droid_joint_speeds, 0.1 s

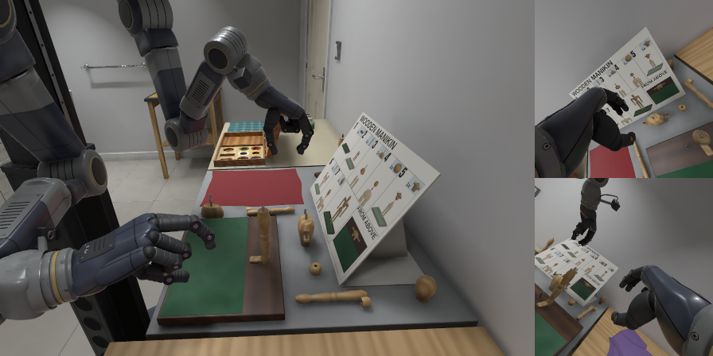R joints 84 -15 -18 101 82 -101 -94, 365 -244 208, 62 44 -64, 52 38 76, 50, tips 15 15 125, 24 79 126, 6 79 125, -10 40 66, -21 39 60. L joints -29 21 -4 110 -28 -103 36, 454 73 256, 2 2 -100, -96 -29 -2, 43, tips 14 -18 124, 23 -75 126, 6 -76 125, -10 -40 66, -21 -39 60. Torso joints 717. Base. Camera 541 -524 491, -20 87 -46, 98 21 -3

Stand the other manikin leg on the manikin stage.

[0.00, 0.00, 0.00, 0.00, 0.00, 0.00, 0.00, 0.48, 0.000, 0.000, 0.000, 0.000, 0.000, 0.000, 0.000, 0.000, 0.000, 0.000, 0.000, 0.000, 0.000, 0.000, 0.000, 0.70, -0.06, 0.39, 0.18, 0.98, 0.36, -1.43, 0.56, 0.000, 0.000, 0.000, 0.000, 0.000, 0.000, 0.000, 0.000, 0.000, 0.000, 0.000, 0.000, 0.000, 0.000, 0.000, 0.000, 0.000, 0.000, 0.00]
